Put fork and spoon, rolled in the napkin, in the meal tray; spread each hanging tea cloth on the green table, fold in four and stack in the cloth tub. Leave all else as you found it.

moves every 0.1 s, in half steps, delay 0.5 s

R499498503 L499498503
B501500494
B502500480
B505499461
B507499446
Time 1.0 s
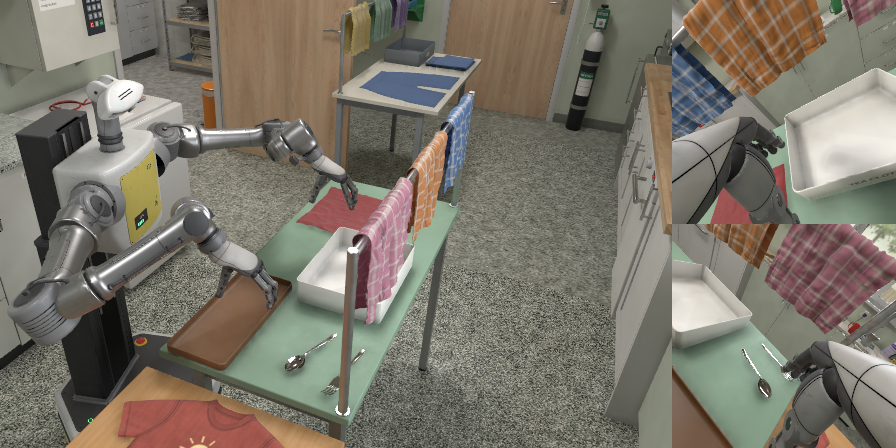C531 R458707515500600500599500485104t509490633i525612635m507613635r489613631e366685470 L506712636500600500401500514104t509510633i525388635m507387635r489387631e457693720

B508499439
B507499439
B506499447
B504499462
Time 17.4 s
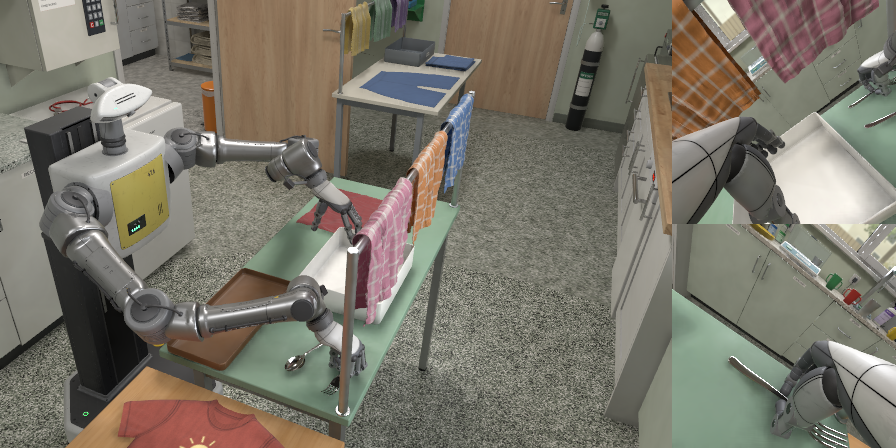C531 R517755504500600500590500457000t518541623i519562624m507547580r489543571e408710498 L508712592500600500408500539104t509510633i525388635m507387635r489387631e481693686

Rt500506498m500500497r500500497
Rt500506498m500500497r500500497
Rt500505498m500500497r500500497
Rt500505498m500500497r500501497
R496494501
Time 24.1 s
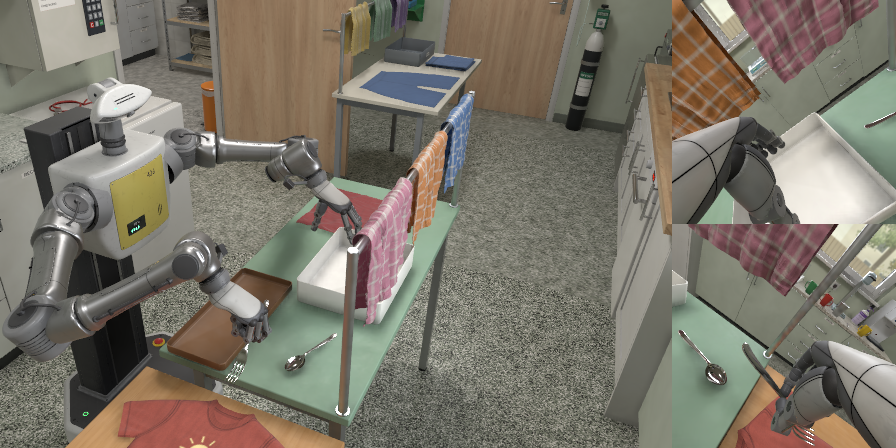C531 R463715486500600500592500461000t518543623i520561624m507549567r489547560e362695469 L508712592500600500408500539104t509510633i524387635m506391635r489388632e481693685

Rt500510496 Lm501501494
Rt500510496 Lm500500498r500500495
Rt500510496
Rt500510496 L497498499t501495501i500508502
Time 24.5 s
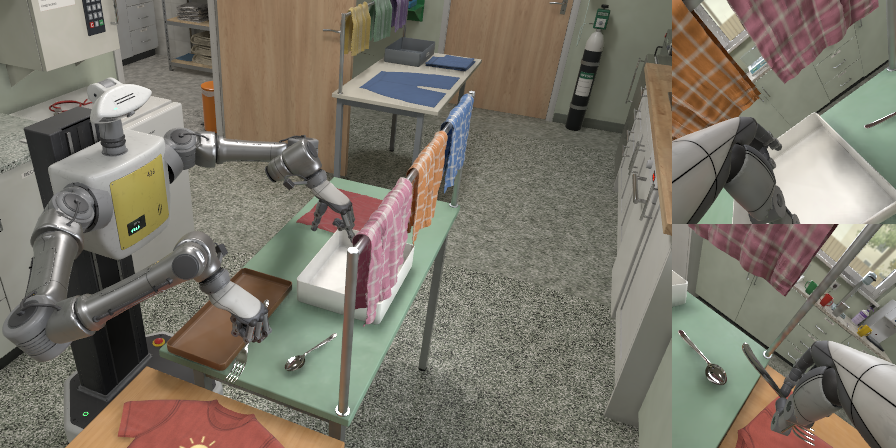C531 R463715486500600500592500461000t518543623i520561624m507549567r489547560e362695469 L508712592500600500408500539074t509510633i517388634m506452586r489457583e481693685

Rt500510496 L495498491t501492501i500511502
Rt500510496 L493498477500502500500t502489501i500513501
Rt500510496 L490500463500504500500t502489500i500511500
Rt500510496 L488500451500506500500t502491500i500509497
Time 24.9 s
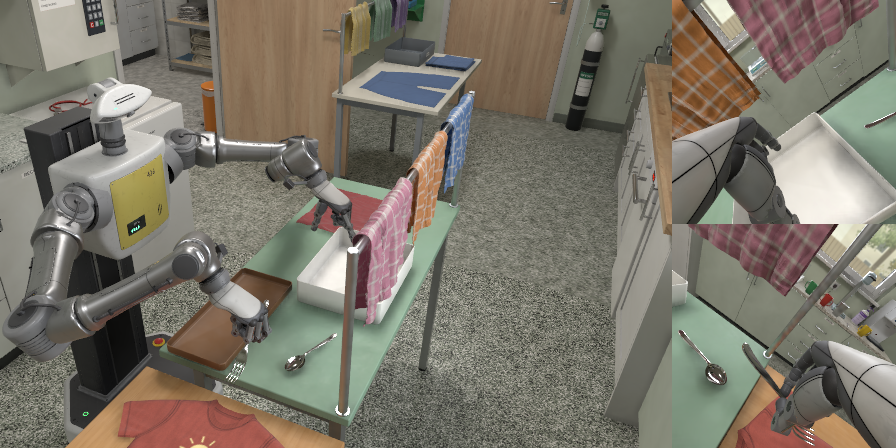C531 R463715486500600500592500461000t518543623i520561624m507549567r489547560e362695469 L508712592500600500408500539074t509510633i516388634m507453580r489457573e481693685

Rt500510496 L488502443500506500500t502491497i500509494
Rt500510496 L485502435499506498500t502491493i500509490
Rt500510496 L485504433499506498500t503490490i500510490
Rt500510496 L483504434498506501500t502490491i500510494
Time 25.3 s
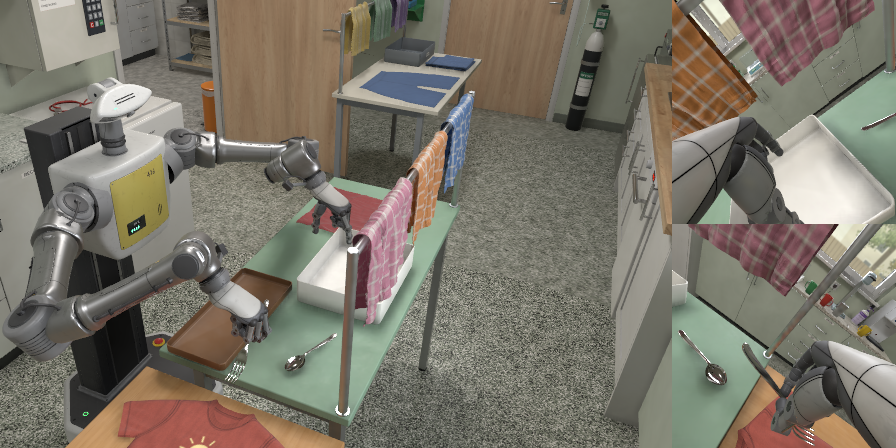C531 R463715486500600500592500461000t518543623i520561624m507549567r489547560e362695469 L507712587500600500408500540055t510499634i516402636m507453580r489457572e481693681

Rt500510496 L483504434498506501500t502490494i501510497
Rt500510496 L485508433497508499500t501491498i501510500
Rt500510496 L485508433499508498500t501494499i501505500e493498441
Rt500510496 L485510435499508498500t501496500i501505500e492496444
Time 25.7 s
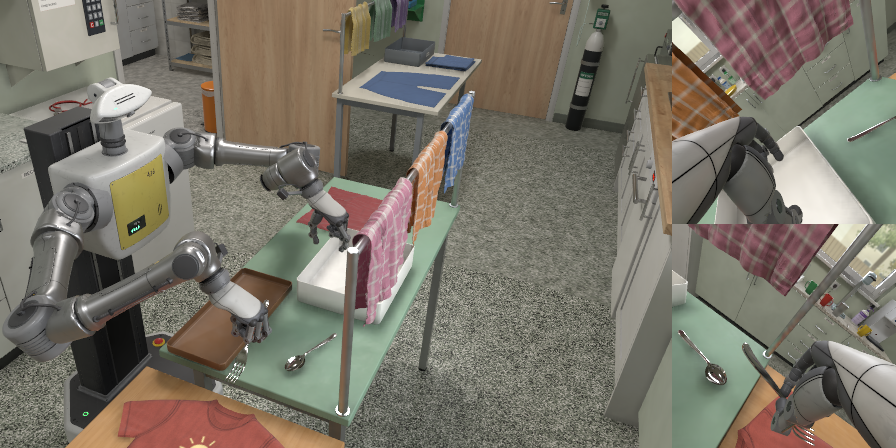C531 R463715486500600500592500461000t518543623i520561624m507549567r489547560e362695469 L504712574500600501410500544036t513486628i516415626m507453580r489457572e482693669

Rt500510496 L485510435497508499500t501497500i501505500
Rt500510496 L486512437497508499500t501495500i500504500
Rt500510496 L486514437498508501500t501495500
Rt500510496 L486518437498506501500t501495500
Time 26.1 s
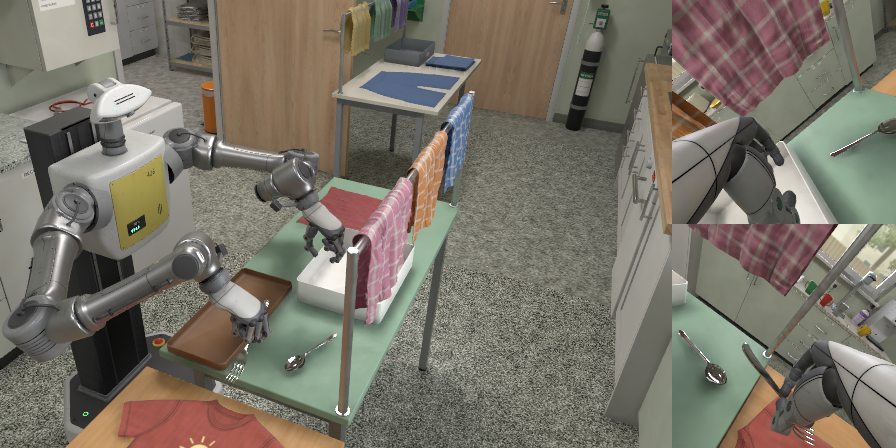C531 R463715486500600500592500461000t518543623i520561624m507549567r489547560e362695469 L501714560500600501413499549020t515476623i517427624m507453580r489457572e481693657

Rt500510496 L486522437497506499500t500498499i500504499m500500499r500500499
Rt500510496 L485528442499506498500t500499500i500501500m500500501
Rt500509496 L487536447499506498500t500499500m500500501
Rt500509496 L488542451i500499500m500500501
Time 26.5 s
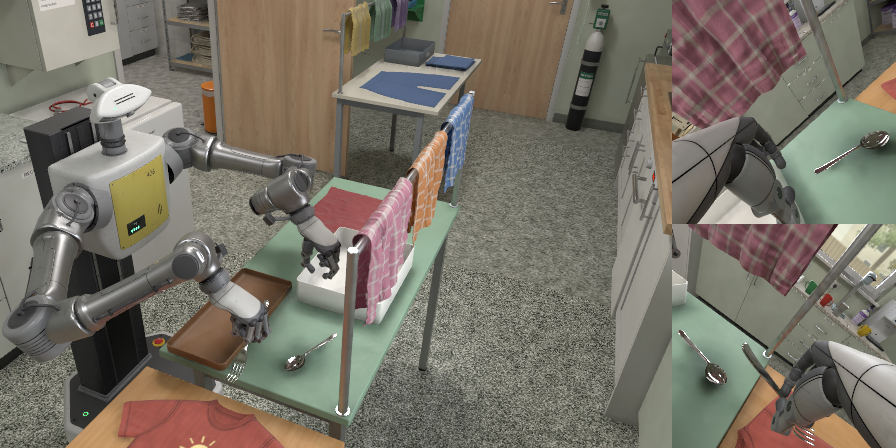C531 R463715486500600500592500461000t518543623i520561624m507549567r489547560e362695469 L499717546500600501416499554013t516471622i518431624m507453580r489457572e479693645

Rt500510496 L491548454498504501500
Rt500510496 L490550457498506501500e480522464
Rt500510497 L491552459497506499500e481520466
Rt500509496 L492550463
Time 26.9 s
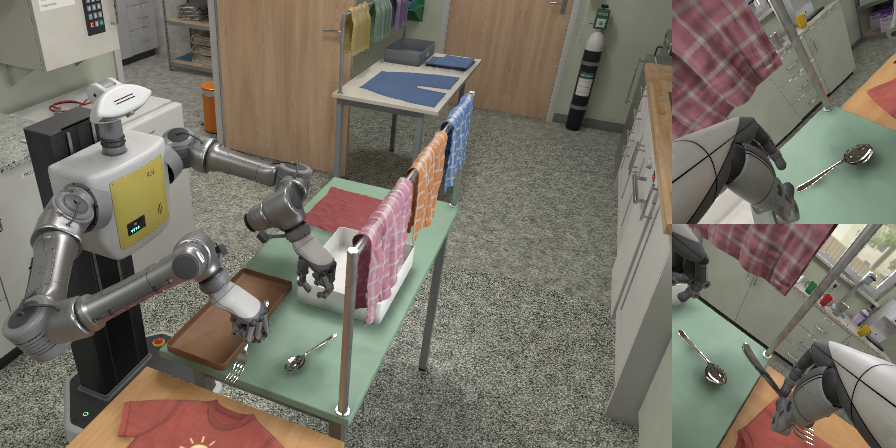C531 R463715486500600500592500461000t518543623i520561624m507549567r489547560e363695469 L496723533500600501418500557010t517468622i518432624m507453580r489457571e475695634

Rt500510496 L492546469497502499500
Rt500510496 L493538477500504500500
Rt500510496 L497526484
Rt500509496 L498516492
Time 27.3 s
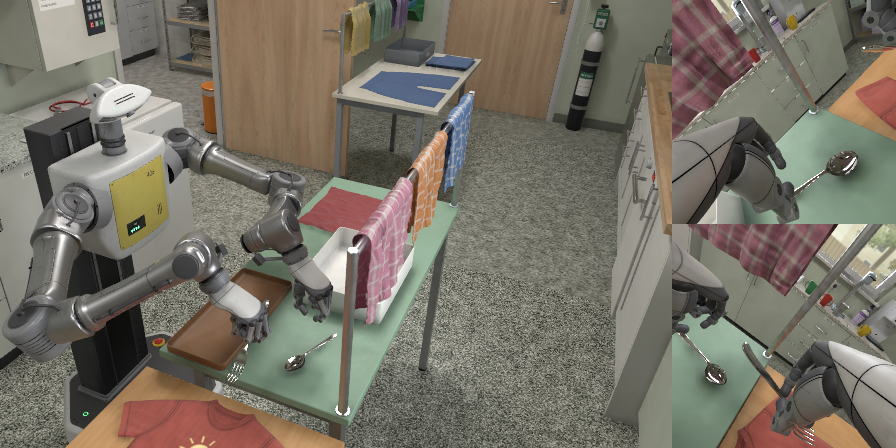C531 R463715486500600500592500461000t518543623i520561624m507549567r489547560e363695469 L494734523500600501420499560009t517468622i518431624m507453580r489457571e471699627

Rt500510496 L497506499497500499500
Rt500510496
Rt500509497
Rt500509497
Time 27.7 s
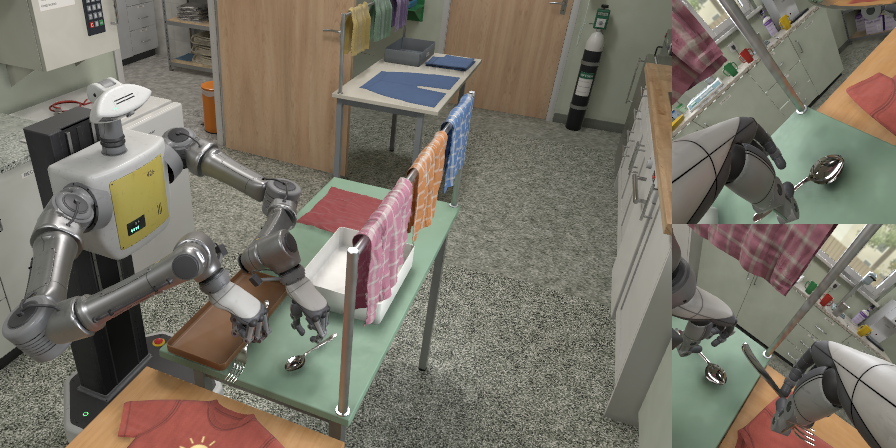C531 R463715486500600500592500461000t518543623i520561624m507549567r489547560e363695469 L493742517500600501421499562009t517467622i518431624m507453580r489457571e468703622

Rt500509496
Rt500510496
Rt500510496 L497496505
Rt500510496
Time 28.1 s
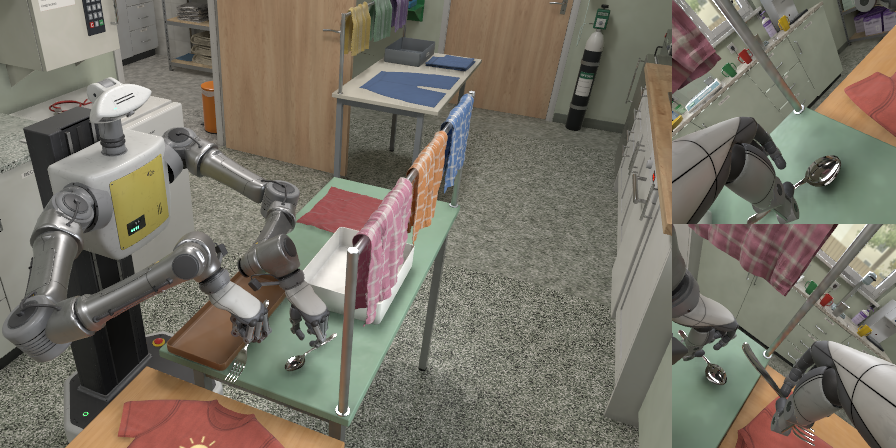C531 R463715486500600500592500461000t518543623i520561624m507549567r489547560e363695469 L493743516500600500421500562009t517467622i518431624m507453580r489457571e467703622

Rt500509496
Rt500509496
Rt500509496
Rt500510497
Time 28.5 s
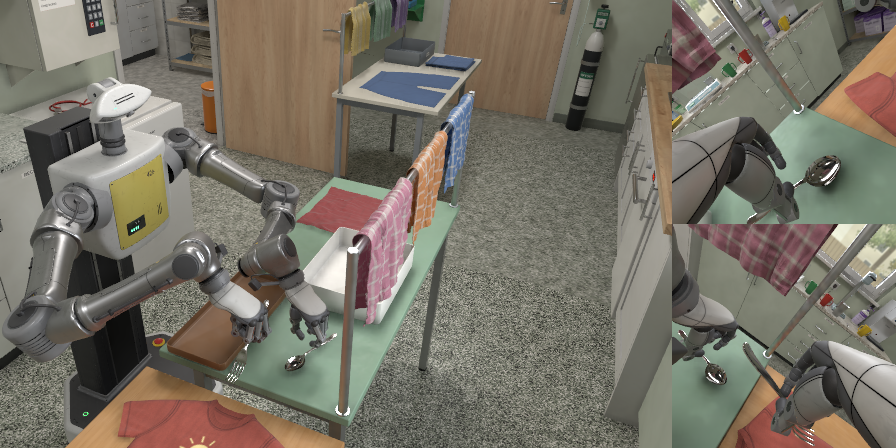C531 R463715486500600500592500461000t518543623i520561624m507549567r489547560e363695469 L493743517500600500421500562009t517467622i518431624m507453580r489457571e468703622

Rt500510497 L499500503
Rt500510497 L499504503
Rt500510496 L499510503
Rt500510496 L498514501
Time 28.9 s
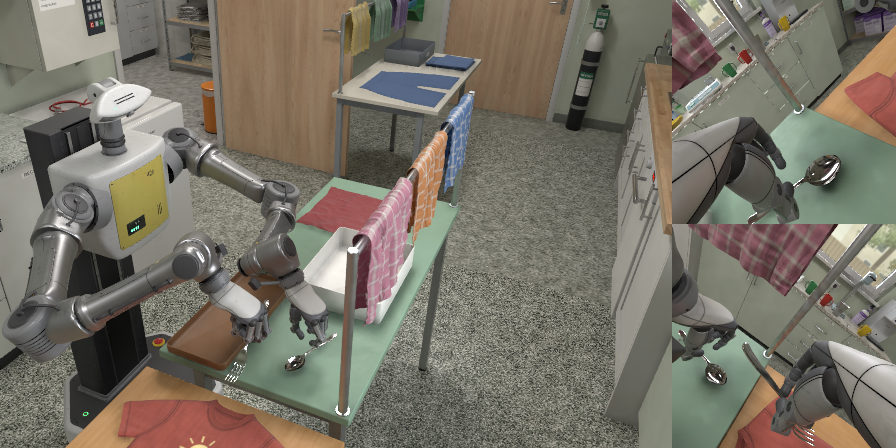C531 R463715486500600500592500461000t518543622i520561624m507549567r489547560e363695469 L493743517500600500421500562009t517467622i518431624m507453580r489457571e468703622

Rt500510496 L498520501
Rt500510496 L498522501
Rt500510496 L498524501
Rt500510496 L498524501
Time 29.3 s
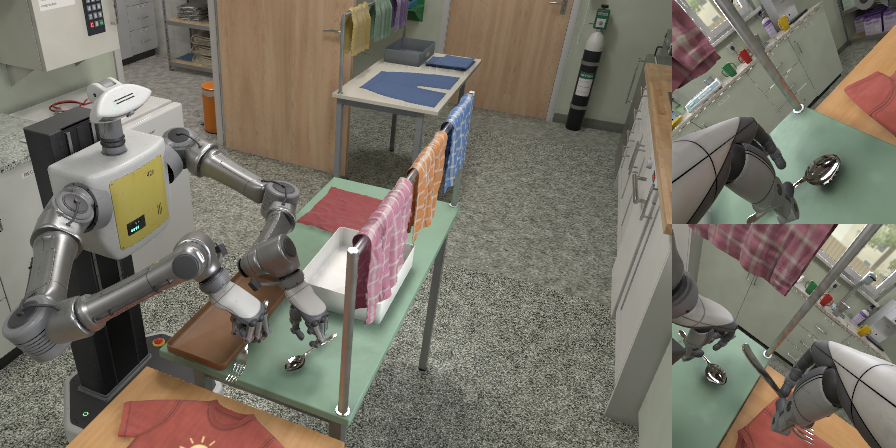C531 R463715486500600500592500461000t518543623i520561624m507549567r489547560e363695469 L493744517500600500421500562009t517467622i518431624m507453580r489457571e467704622

Rt500510496 L498522501
Rt500510496 L498520501
Rt500510496 L500514500
Rt500510496 L501508502
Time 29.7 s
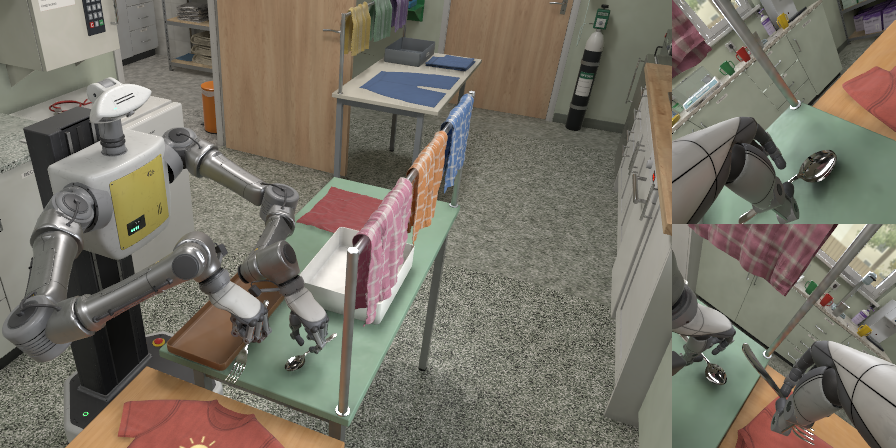C531 R463715486500600500592500461000t518543623i520561624m507549567r489547560e363695469 L493749516500600500421500562009t517467622i518431624m507453580r489457571e467707622

Rt500510496 L499502503
Rt500510496
Rt500510496
Rt500510496
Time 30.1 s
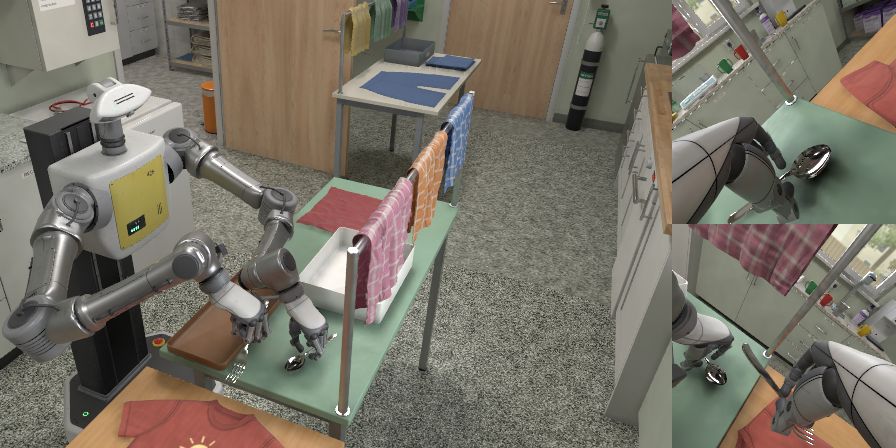C531 R463715486500600500592500461000t518543623i520561624m507549567r489547560e363695469 L493754516500600500421500562009t517467622i518431624m507453580r489457571e466710621

Rt500510496 Lt500499500i500501500
Rt500510496 Lt501495500i501505500
Rt500510496
Rt500510496 Lt501495500i500505500
Rt500510496 Lt501495500i500505500
Rt500510496 Lt501495500i500505500
Rt500510496 Lt501495500i501505500
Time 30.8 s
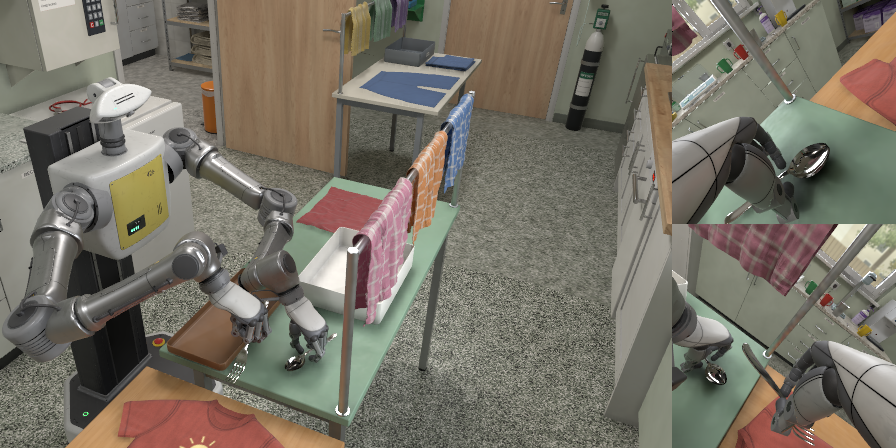C531 R463715486500600500592500461000t518543623i520561624m507549567r489547560e363695469 L493754516500600500421500562009t517467622i518431624m507453580r489457571e465710621

Rt500510496 Lt501495500i501505500
Rt500510496 Lt500498499i500502498
Rt500510496 Lt500496498i500505497m500500497r500500498
Rt500510496 Lt500494497i501507496r500500497
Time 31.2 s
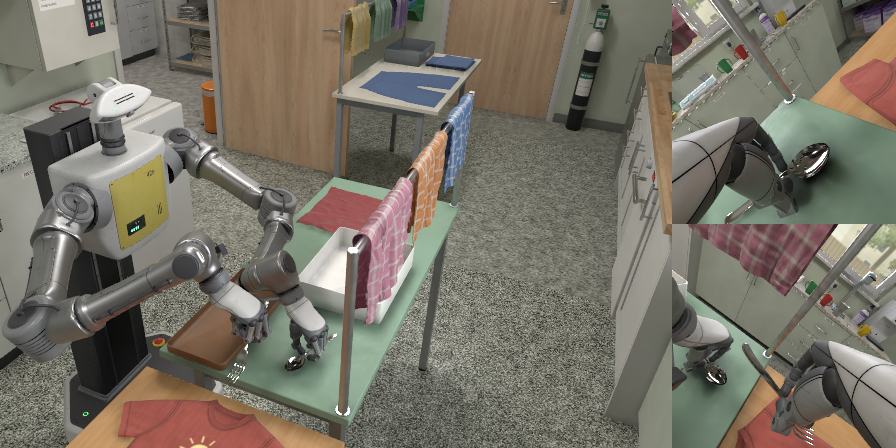C531 R463715486500600500592500461000t518543623i520561624m507549567r489547560e363695469 L493754516500600500421500562000t518461622i519438624m507453580r489457571e465710621

Rt500510496 Lt500494497i501506497m500500496r500500497
Rt500510496 Lt500495498i501505498m500500497r500500497
Rt500510496 Lt500495499m500500497r500500497
Rt500510496 Lt500495499m500500497r500500497
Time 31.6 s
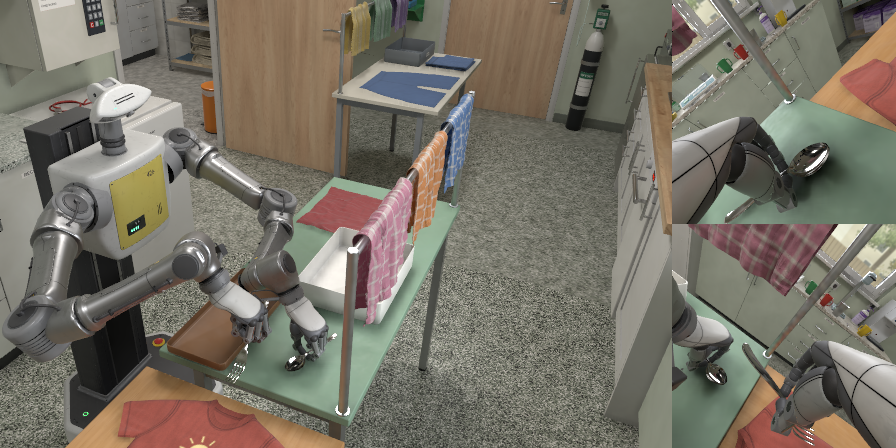C531 R463715486500600500592500461000t518543623i520561624m507549567r489547560e363695469 L493754516500600500421500562000t518458623i519440624m507453580r489457571e465710621

Rt500510496 Lt500494498i501505497m500500497r500499497
Rt500510496 L499492503t500492497i501508496m500500497r500499497
Rt500510496 L499486503t500492497m500500497r500499497
Rt500510496 L499482503t501492497m500500497
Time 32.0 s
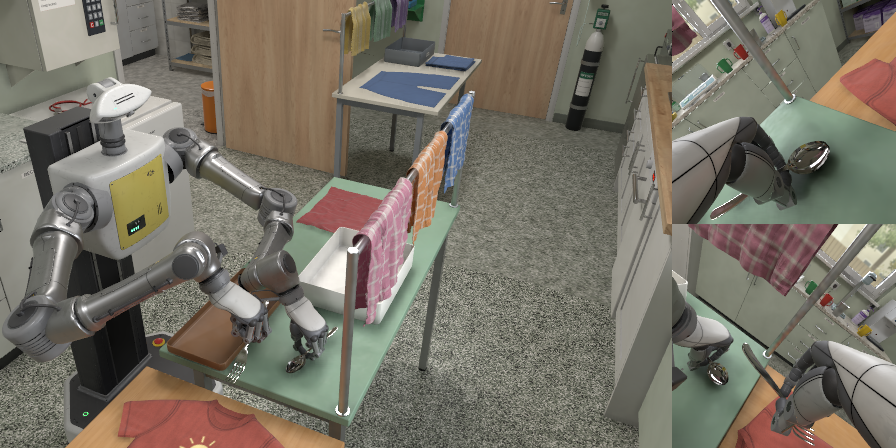C531 R463715486500600500592500461000t518543623i520561624m507549567r489547560e363695469 L493754516500600500421500562000t519455621i520443622m507453576r489457567e465710621

Rt500510496 L499480503t501492497m500500497r500499498
Rt500510496 L499480503t500495498i501505498m500499498
Rt500510496 L499480503t500497499i501503499r500498499e503482495
Rt500510496 L499480503m500499500r500499500e502482493
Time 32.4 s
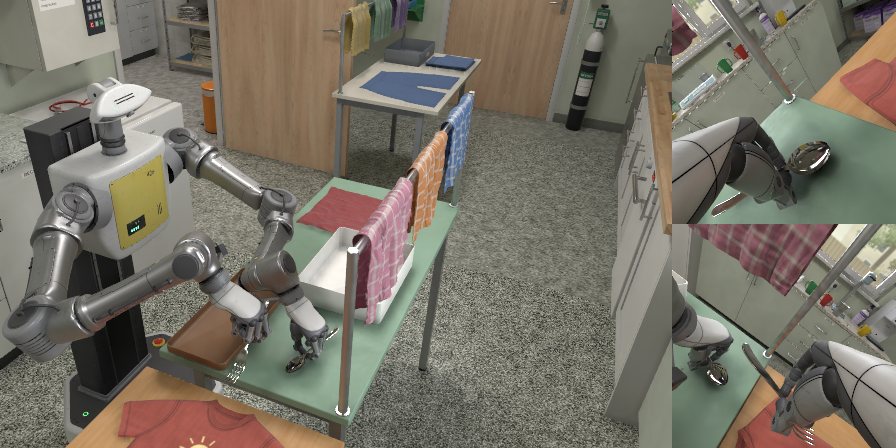C531 R463715486500600500592500461000t518543623i520561624m507549567r489547560e363695469 L493754516500600500421500562000t519455621i520443623m507453572r489456563e466709621

Rt500510496 L499480504t500497499r500500501
Rt500510496 L499478504t500497499m500500501
Rt500510496 L499480503t500497499
Rt500510496 L499480503t500497499m500500501r500500501
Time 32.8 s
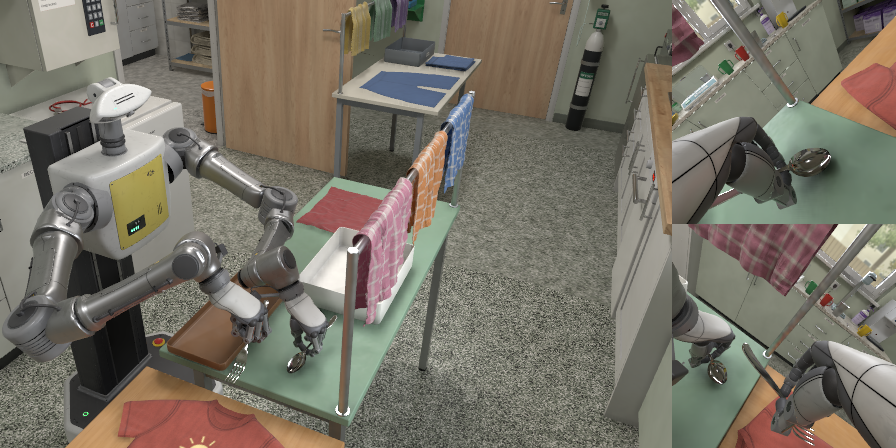C531 R463715486500600500592500461000t518543623i520561624m507549567r489547560e363695469 L493750516500600500421500562000t519455622i520443623m507453569r489455561e466707621

Rt500510496 L499484503t500497499
Rt500510496 L499488503t500497499i500504498
Rt500510496
Rt500510496
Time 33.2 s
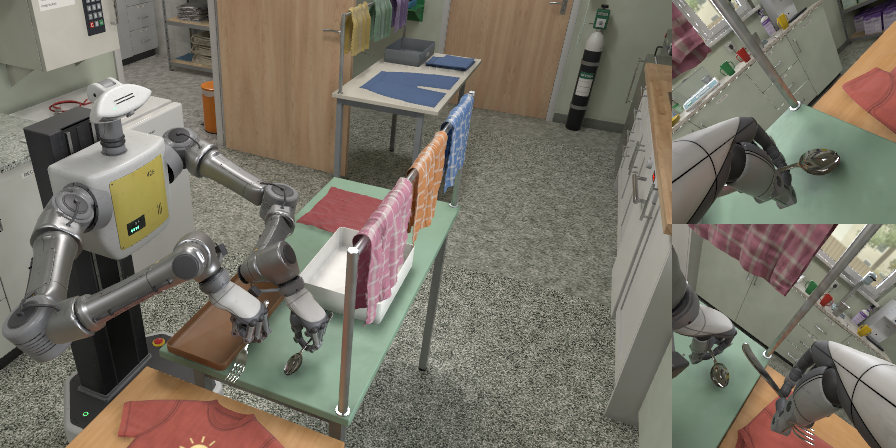C531 R463715486500600500592500461000t518543623i520561624m507549567r489547560e363695469 L493746516500600500421500562000t519455622i520444623m507452569r489454562e467705621

Rt500510496
Rt500510496
Rt500510496 L497500503
Rt500510496 L497504503
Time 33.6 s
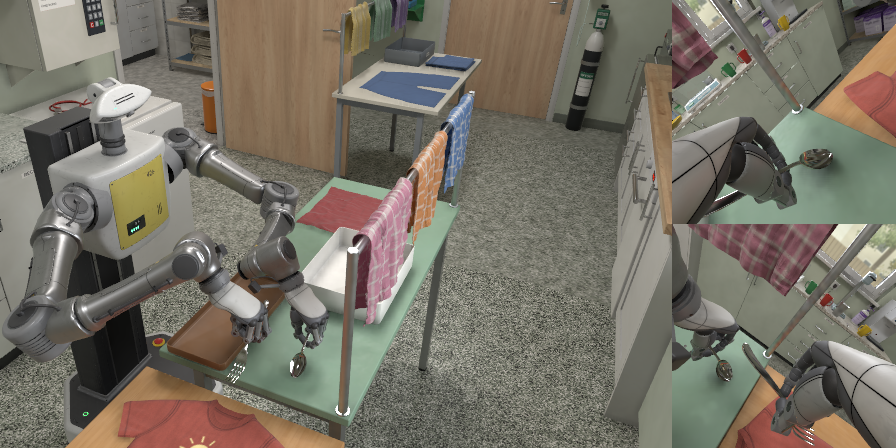C531 R463715486500600500592500461000t518543623i520561624m507549567r489547560e363695469 L493744516500600500421500562000t519455622i520443624m507452570r489454562e467704621

Rt500510496 L499510503
Rt500510496 L499514503
Rt500510496 L499518503
Rt500510496 L499520504
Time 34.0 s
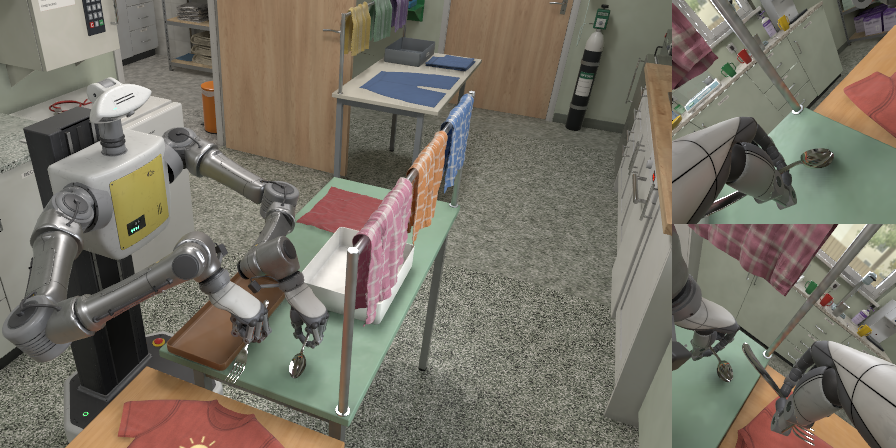C531 R463715486500600500592500461000t518543623i520561624m507549567r489547560e363695469 L493744516500600500421500562000t519455622i519443623m507452570r489454562e467704621

Rt500510496 L499522504
Rt500510496 L499522503
Rt500510496 L499522503
Rt500510496 L499518503t500496499
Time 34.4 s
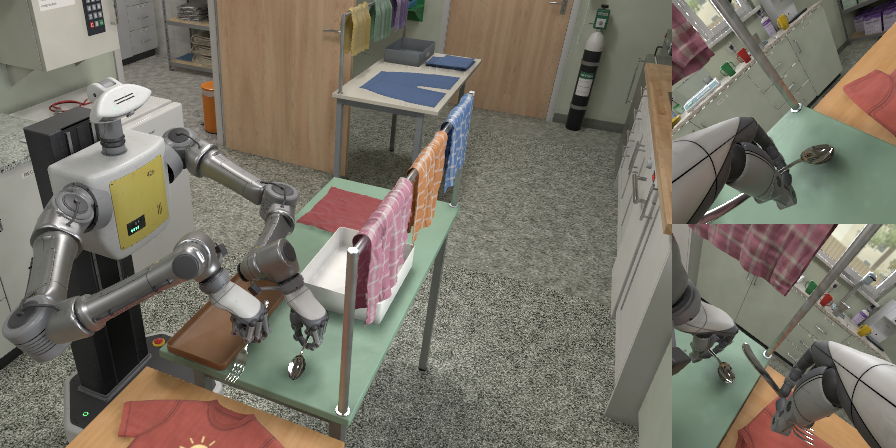C531 R463715486500600500592500461000t518543623i520561624m507549567r489547560e363695469 L493747516500600500421500562000t519455622i519443623m507452570r489454562e467706621

Rt500510496 L499512503
Rt500510496 L499506503i501505498r500500499
Rt500510496 Lt500495498m500500499
Rt500510496
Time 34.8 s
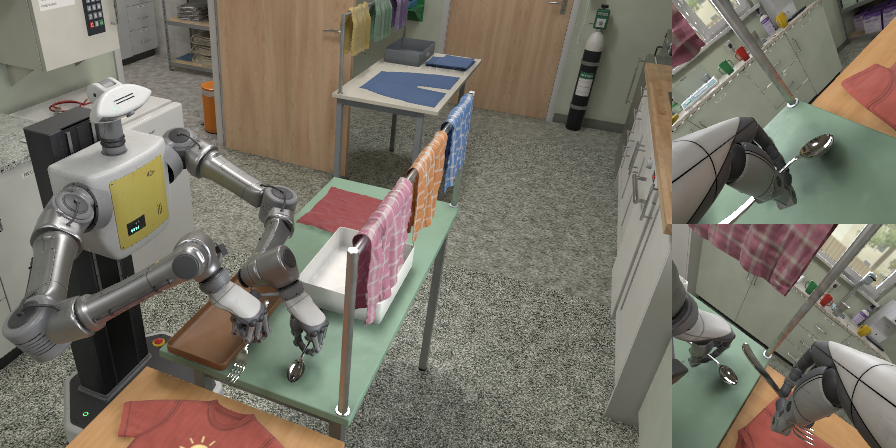C531 R463715486500600500592500461000t518543623i520561624m507549567r489547560e363695469 L493752516500600500421500562000t519455622i519443623m507452570r489454562e466709621

Rt500510496 L499498503i501506497r500499499
Rt500510496 Lt500494498m500499499
Rt500510496 Lt500494498
Rt500510496 Lt500498499i501502498m500500501r500501501
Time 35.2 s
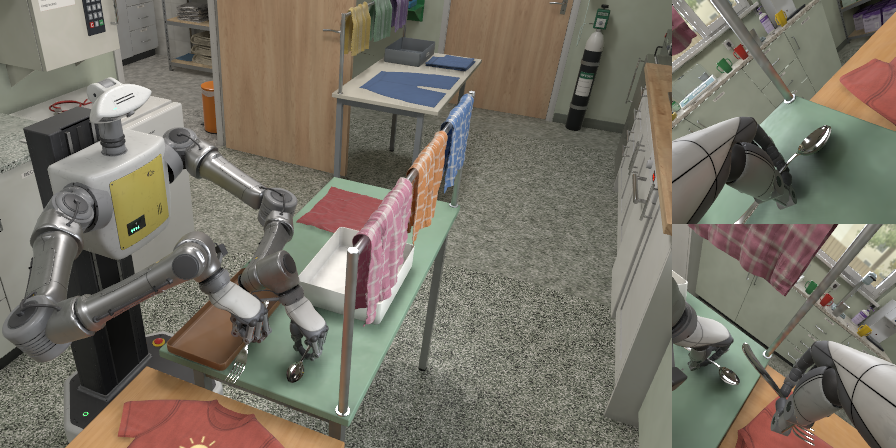C531 R463715486500600500592500461000t518543623i520561624m507549567r489547560e363695469 L493755516500600500421500562000t519455622i520443624m507452570r489454562e466710621

Rt500510496 Lt498507500i499493500m500500502r500502506
Rt500510496 Lt498514501i498487500m500503508r500502507
Rt500510496 Lt498513500i498487500m499501510r500501506
Rt500510496 Lr500501505
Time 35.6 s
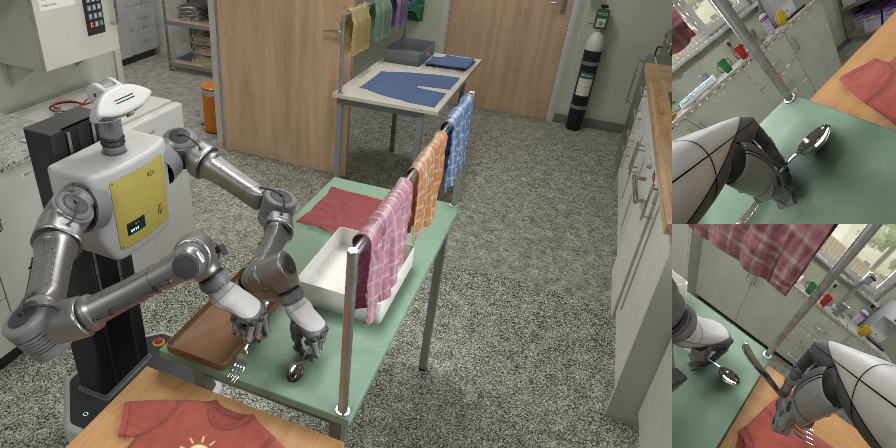C531 R463715486500600500592500461000t518543623i520561624m507549567r489547560e363695469 L493755516500600500421500562000t519455622i520443624m507451568r489453561e465710621

Rt500510496 Lm500499505r500501504
Rt500510496 Lm500500502
Rt500510496
Rt500510496
Rt500510496
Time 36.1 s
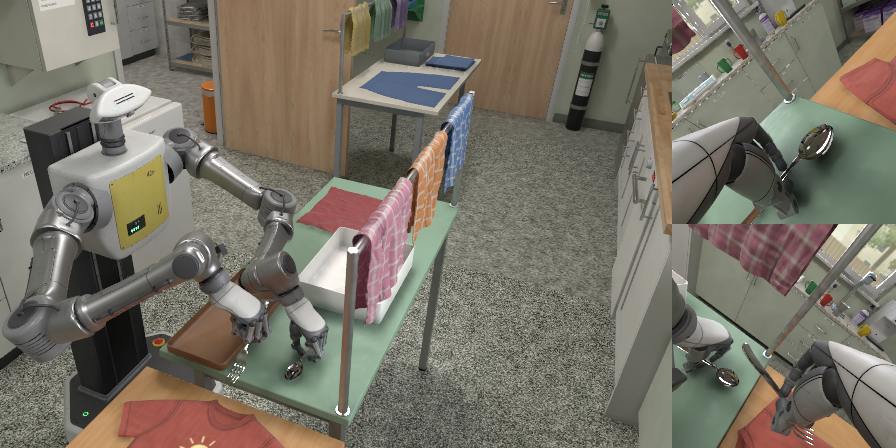C531 R463715486500600500592500461000t518543623i520561624m507549567r489547560e363695469 L493755516500600500421500562009t517467622i518431623m507454577r489456568e465710621

Rt500510496
Rt500510496
Rt500510496
Rt500510496
Rt500510496 Lt500499500i500501500
Rt500510496 L498498501500496500500t500497500i500504500
Rt500510496 L495496497500492500500t500498500i500502500m500500499r500500499
Rt500510496 L491494492500486500500t500499500i500501500m500499500r501500500
Rt500510496 L488494489500482500500t500498500i500502500r501500500
Rt500510496 L487494487500480500500i500503499m500499500r500500499
Rt500510496 L489494487500480500500t500499500i500501500m500500501r499500500
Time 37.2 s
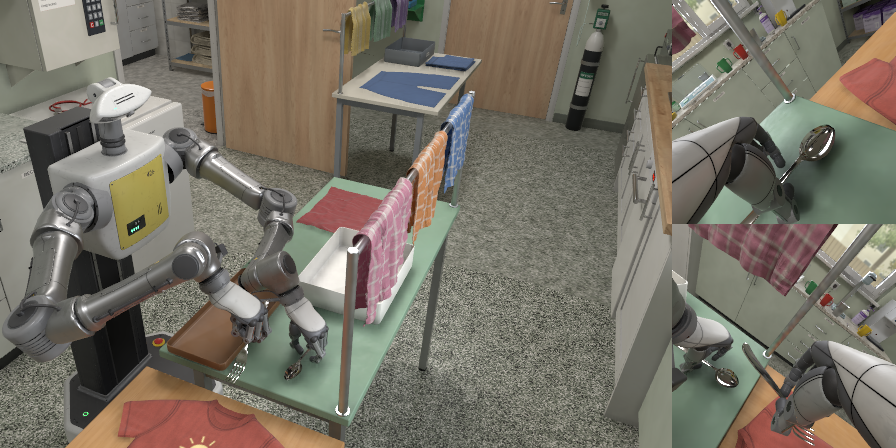C531 R463715486500600500592500461000t518543623i520561624m507549567r489547560e363695469 L493755516500600500421500562011t517469622i518429623m507453580r489457571e465710621

Rt500510496 L492494490499482498500t500499500i500501500
Rt500510496 L492496494499486498500t500496499i500504499m500500499r500500499
Rt500510496 Lt500499500i500501500m500501500r500500501
Rt500510496 L496496501500498500500t500501500m500500501
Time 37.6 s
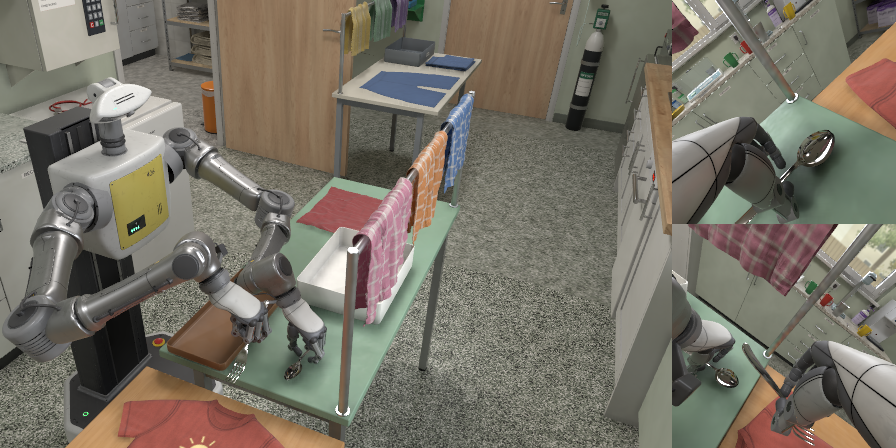C531 R463715486500600500592500461000t518543623i520561624m507549567r489547560e363695469 L491754513500600500415500553008t517466622i518431624m507453580r490457571e462710616

Rt500510496 Lm500500501r500500501
Rt500510496
Rt500510496 Lt500499500i500501500
Rt500510496 Lt501496500i501505500
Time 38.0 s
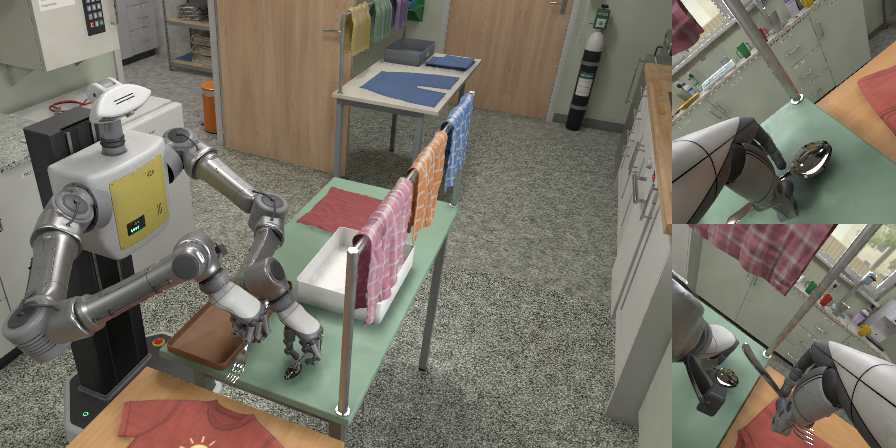C531 R463715486500600500592500461000t518543623i520561624m507549567r489547560e363695469 L490754511500600500410500543004t517464622i518434623m507453579r489457570e459709612

Rt500510496
Rt500510496 Lt501496500i501505500
Rt500510496 Lt500496500i500505500
Rt500510496 Lt501496500i500505500
Rt500510496 Lt500496500i500505500
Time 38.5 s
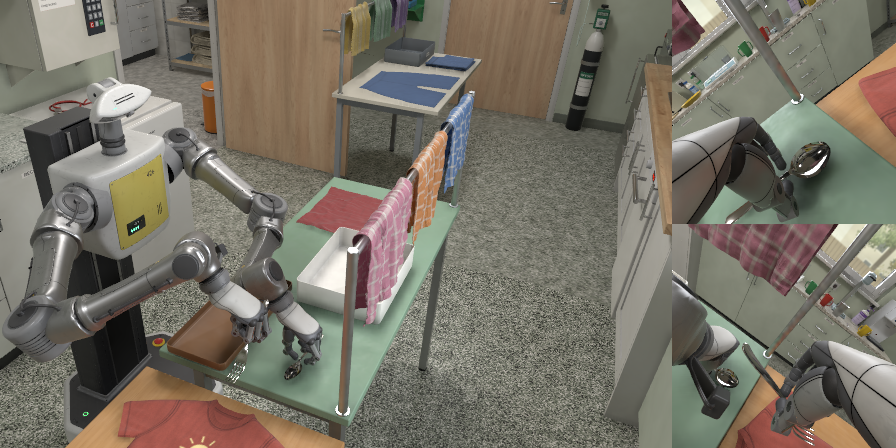C531 R463715486500600500592500461000t518543623i520561624m507549567r489547560e363695469 L490753511500600500409500542006t517465622i518433624m507453580r489457571e459709612

Rt500510496 Lt500499500i500502499
Rt500510496 Lt500496498i501504497m500500497r500500498
Rt500510496 Lt500496498r500500497
Rt500510496 Lt500494498i501506497m500500496r500500497
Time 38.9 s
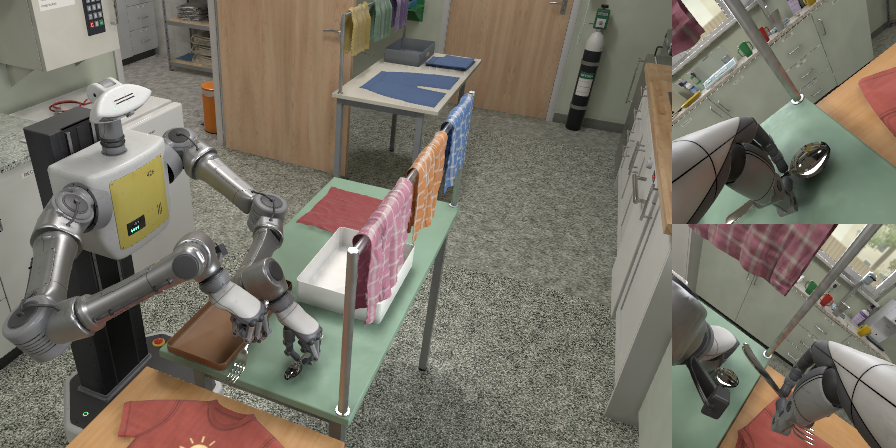C531 R463715486500600500592500461000t518543623i520561624m507549567r489547560e363695469 L490753511500600500409500542000t518460622i519439624m507453580r489457571e459709612

Rt500510496 Lt500495499i501505498m500500497r500500497
Rt500510496 Lt500495499m500500497r500500497
Rt500510496 Lm500500497r500500497
Rt500510496 Lt500495498m500500497r500500497
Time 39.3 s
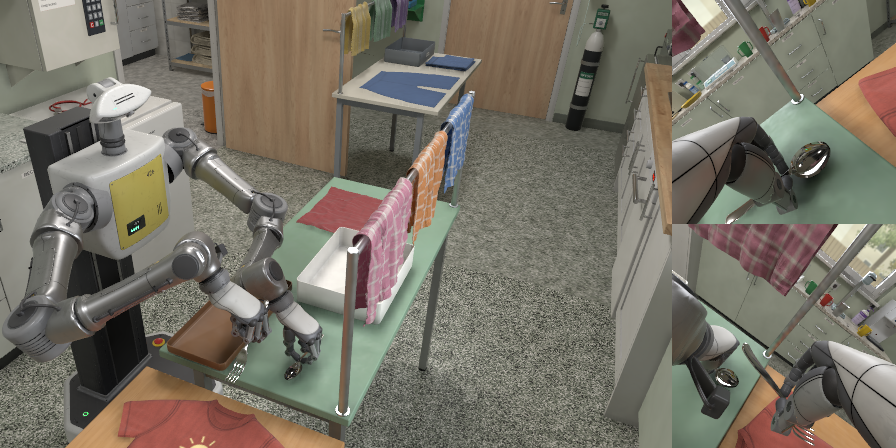C531 R463715486500600500592500461000t518543623i520561624m507549567r489547560e363695469 L490753511500600500409500542000t518459622i519441624m507453579r489457570e459709612

Rt500510496
Rt500510496 L499492503t500495498m500500497r500499498
Rt500510496 L499488503
Rt500510496 L499482503e501486496
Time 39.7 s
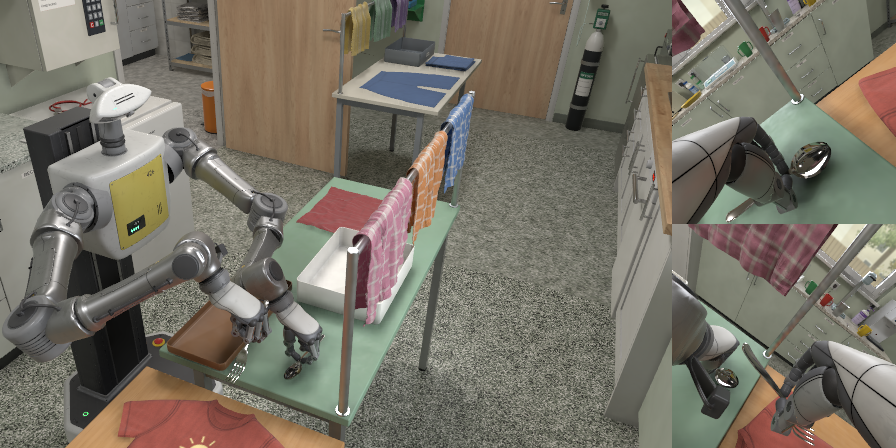C531 R463715486500600500592500461000t518543623i520561624m507549567r489547560e363695469 L490753511500600500409500542000t518459622i520441624m507453575r489457567e459709612

Rt500510496 L499480503t500495499m500499499r500499498
Rt500510496 L499480503t500496499
Rt500510496 L499480503i500503499r500499499
Rt500510496 L499480503t500495498
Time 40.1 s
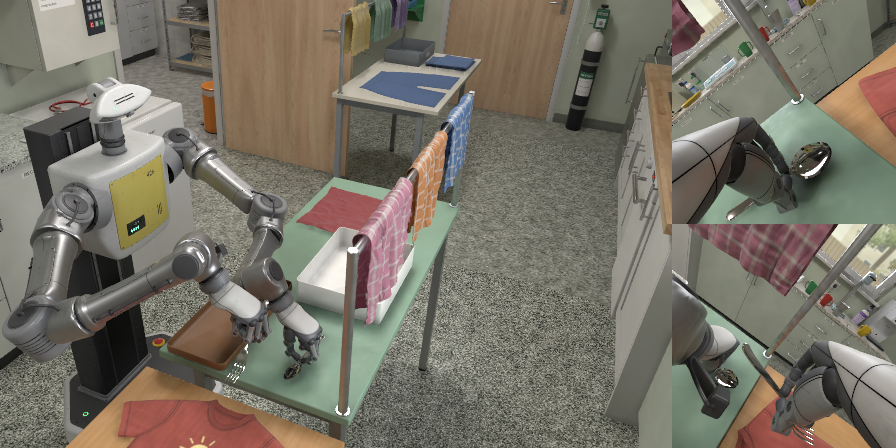C531 R463715486500600500592500461000t518543623i520561624m507549567r489547560e363695469 L490753511500600500409500542000t518459622i520441624m507453571r489456564e459709612

Rt500510496 L499480504t500495498
Rt500510496 L499482504
Rt500510496 L499482503
Rt500510496
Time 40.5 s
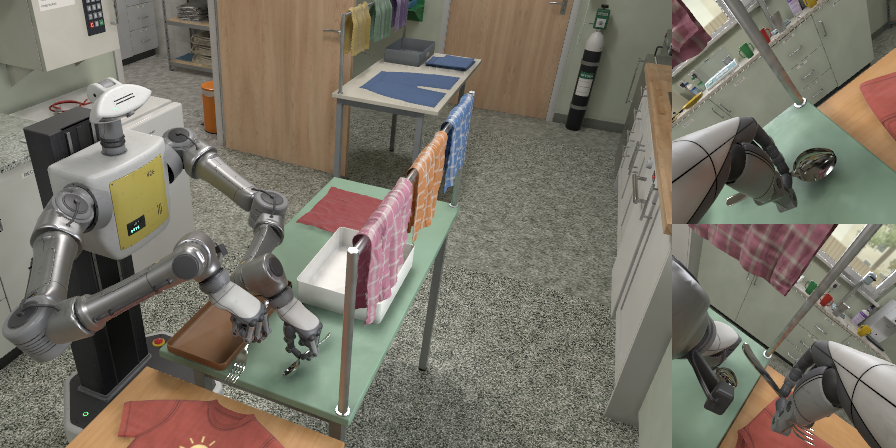C531 R463715486500600500592500461000t518543623i520561624m507549567r489547560e363695469 L490750511500600500409500542000t518458622i520443623m507452570r489455562e460706612

Rt500510496
hold
hold
R493498504 L492492509
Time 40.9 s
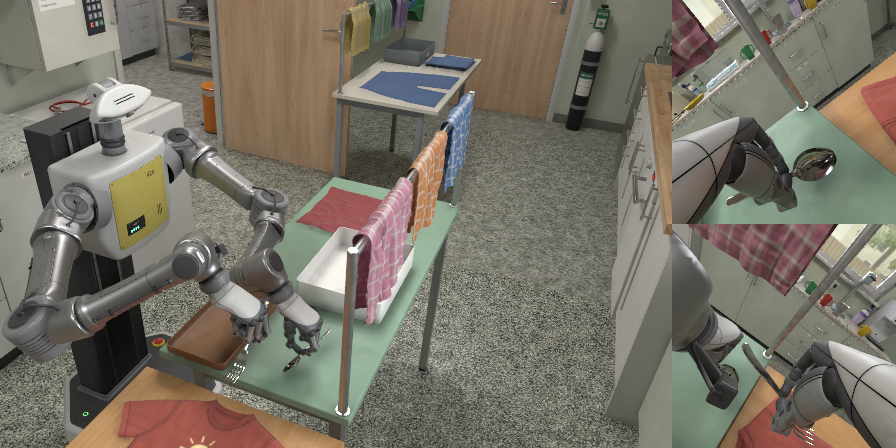C531 R463715486500600500592500461000t518543623i520561624m507549567r489547560e363695469 L490746511500600500409500543000t518457622i519442623m507452570r489454562e460704612

R485500505 L486488515
R477500506e487510498 L480482521500498500500
R471502507 L475478527
R463504510 L466472532500498500500
R459506511 L462472540500496500500e516498522
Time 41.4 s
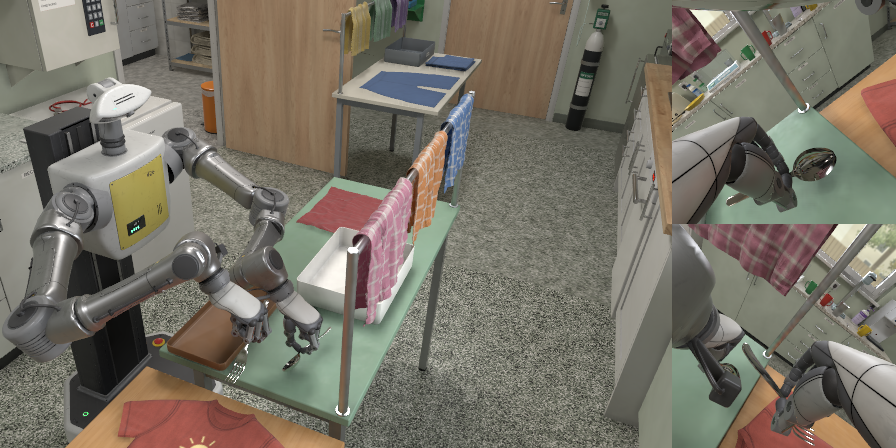C531 R463715486500600500592500461000t518543623i520561624m507549567r489547560e362695469 L490745511500600500409500542000t518457622i519442623m507452570r489454562e461704612

R458504514 L462476546e517502526
R461506515 L464482550501496502500e522488529
R463506516 L464488552501494502500e523484532
R466506517 L465492555503494501500e521488531
